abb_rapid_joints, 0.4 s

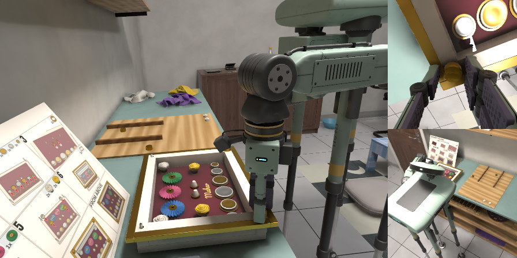R joints -112 108 87 98 -109 -91 -144, 474 446 73, 0 0 -100, -39 -92 0, 33. Torso joints 570. Base. Camera 621 828 383, -7 -93 -35, -99 9 -5
MoveAbsJ [-111.8,108.3,86.7,97.8,-108.6,-90.7,-143.9], vmax, fine, tool0;
g_MoveTo 32.9;
Set_torso [570.3];
Set_base [0.0,0.0,0.0];

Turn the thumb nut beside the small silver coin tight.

MoveAbsJ [-111.7,108.3,86.7,97.6,-108.6,-90.8,-143.7], vmax, fine, tool0;
g_MoveTo 0.0;
Set_base [-0.1,0.0,0.0];
